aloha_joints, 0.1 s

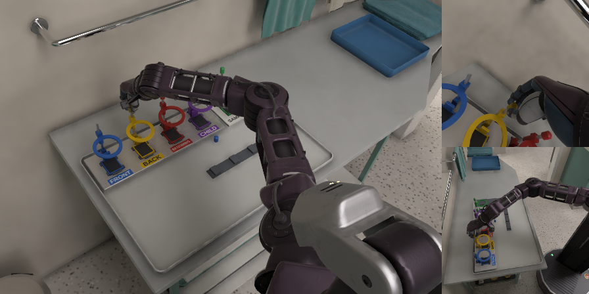R joints 52 82 -58 73 59 -49 48, 471 -611 914, 9 -4 -100, 70 -71 9, 4, tips 12 31 103, 21 47 105, 5 48 105, -9 36 47, -18 35 43. Torso joints 634. Base. Camera 185 149 1684, 3 -65 -76, -99 -12 7
[0.904, 1.437, -1.015, 1.269, 1.022, -0.854, 0.833, 0.05, 0.012, 0.031, 0.103, 0.021, 0.047, 0.105, 0.005, 0.048, 0.105, -0.009, 0.036, 0.047, -0.018, 0.035, 0.043, 0.634, 0.000, 0.000, 0.000]

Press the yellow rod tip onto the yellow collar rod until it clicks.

[0.899, 1.432, -1.020, 1.265, 1.022, -0.850, 0.835, 0.00, 0.015, 0.046, 0.098, 0.018, 0.038, 0.101, 0.005, 0.039, 0.101, -0.009, 0.036, 0.047, -0.018, 0.035, 0.043, 0.633, 0.000, 0.000, 0.000]
